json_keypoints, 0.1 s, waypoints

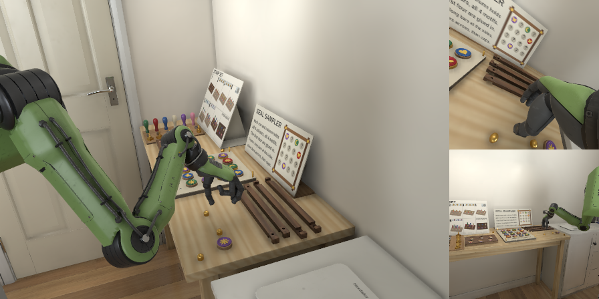R 435 -348 61, -1 0 -100, 63 -78 0, 47, tips 15 16 125, 24 78 126, 6 78 126, -10 40 66. Base. Camera -248 -818 561, 77 51 -39, 53 -85 -7
{"arm": {"points": [436.3, -347.3, 181.2, 414.3, -321.5, 61.3, 456.6, -373.6, 61.1], "thumb": [14.6, 15.7, 124.9], "index": [23.9, 77.6, 125.7], "middle": [6.3, 77.8, 125.7], "ring": [-9.9, 40.4, 66.0]}, "base": [0.0, 0.0, 0.000]}

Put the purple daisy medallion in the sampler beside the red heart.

{"arm": {"points": [434.8, -347.9, 181.6, 412.9, -322.1, 61.7, 455.6, -373.7, 61.5], "thumb": [14.6, 14.5, 124.9], "ring": [-9.9, 40.1, 65.5]}, "base": [-26.1, 1.7, -0.135]}
